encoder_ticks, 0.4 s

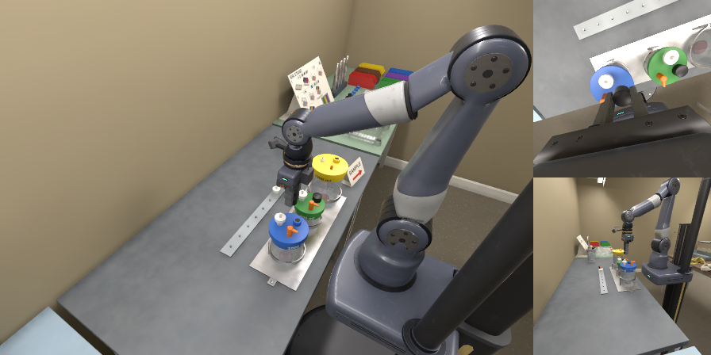R joints -6 4 113 0 62 7, 342 27 1098, 1 0 -100, -2 -100 0, 29. Torso joints 582. Base. Camera 114 561 1636, 39 -67 -63, -86 -52 2
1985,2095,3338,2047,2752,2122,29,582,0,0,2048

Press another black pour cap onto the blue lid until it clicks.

1974,2100,3423,2051,2666,2114,19,582,0,0,2048
